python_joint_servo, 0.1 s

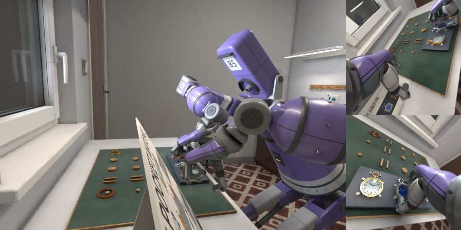R joints 154 14 -107 124 -104 92 -50, 458 1 812, 0 -1 -100, 93 -38 0, 29, tips 16 16 108, 16 78 109, 6 43 74, -10 40 66. L joints 148 81 -97 115 101 -63 -5, 500 280 861, 0 1 -100, -77 64 0, 34, tips 15 -13 110, 15 -80 111, 6 -43 74, -10 -41 66. Torso joints 214. Base. Camera 675 716 1114, -21 -96 -15, -98 21 3
right.servo_j([2.685, 0.248, -1.861, 2.164, -1.814, 1.614, -0.865])
right.gripper.move(0.029)
right.move_thumb(0.016, 0.016, 0.108)
right.move_index(0.016, 0.078, 0.109)
right.move_middle(0.006, 0.043, 0.074)
right.move_ring(-0.010, 0.040, 0.066)
left.servo_j([2.590, 1.411, -1.694, 2.013, 1.765, -1.098, -0.095])
left.gripper.move(0.034)
left.move_thumb(0.015, -0.013, 0.110)
left.move_index(0.015, -0.080, 0.111)
left.move_middle(0.006, -0.043, 0.074)
left.move_ring(-0.010, -0.041, 0.066)
torso.move(0.214)
base.move(0.000, 0.000, 0.000)

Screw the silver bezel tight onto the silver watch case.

right.servo_j([2.679, 0.247, -1.867, 2.165, -1.821, 1.611, -0.861])
right.gripper.move(0.024)
right.move_thumb(0.017, 0.019, 0.107)
right.move_index(0.017, 0.074, 0.108)
right.move_middle(0.005, 0.043, 0.074)
right.move_ring(-0.011, 0.040, 0.066)
left.servo_j([2.590, 1.410, -1.695, 2.012, 1.765, -1.099, -0.095])
